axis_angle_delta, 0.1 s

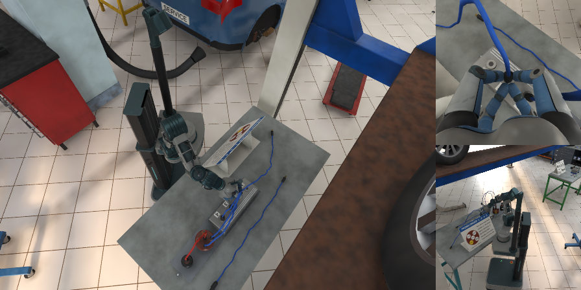R 394 -361 136, 60 6 -80, -49 -76 -42, 12, tips 0 -22 156, 22 0 156, 0 9 149, -9 0 149. Base. Camera 264 -809 1363, 1 52 -86, 100 6 4

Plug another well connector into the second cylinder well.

position: 0.0 0.0 -0.2; rotation: 0.20 -0.98 0.00 1.1; gripper: 0.0; thumb: 0.0 2.6 -1.5; index: -3.8 -0.1 -2.7; middle: 0.0 -2.0 -1.5; ring: 2.1 0.0 -1.5
base: 0.0 0.0 0.0
